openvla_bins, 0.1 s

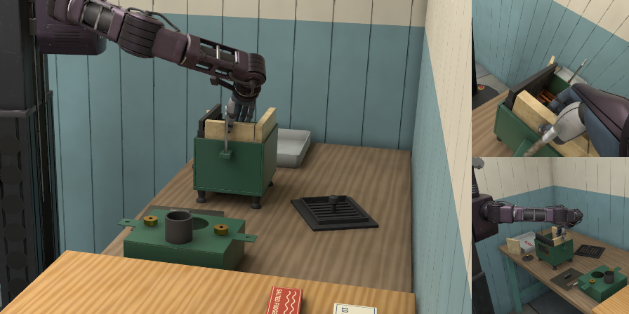R -15 -75 1815, -27 90 34, 8 -34 94, 13, tips 13 26 104, 17 52 105, 3 51 105, -11 48 102, -23 48 92. Base. Camera 683, 3 -95 -30

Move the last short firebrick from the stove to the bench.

128 124 127 128 128 128 1 128 128 128 128 128 128 128 128 128 128 128 128 128 128 128 128 128 128
